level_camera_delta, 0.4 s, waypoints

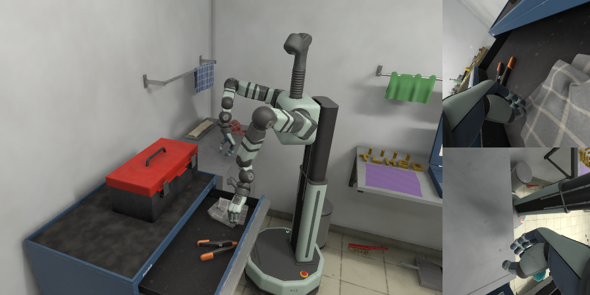R 25 759 1500, -49 82 -29, 85 52 6, 24, tips 12 21 104, 17 58 105, 3 58 105, -11 58 102. L 66 855 1037, 1 100 1, 48 -1 88, 0, tips 11 -33 104, 19 -47 107, 3 -45 106, -11 -46 103. Base. Camera 1734, 1 44 90, 100 -2 0

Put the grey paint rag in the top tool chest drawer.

R500500500500500500499t500500500i500501499m500500500r500500500 L516489512500488501535t500518500i499483499m501483500r500483499 B500500500
